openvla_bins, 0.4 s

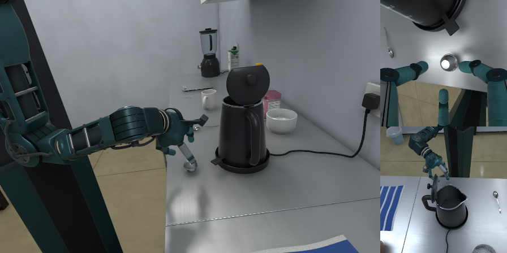R -17 69 641, 31 56 77, -46 80 -39, 60, tips 0 -38 152, 33 19 152, -33 19 152. Camera 436, -10 -90 -43

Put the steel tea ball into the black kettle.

128 130 131 127 128 129 104 128 128 128 128 128 128 128 128 128
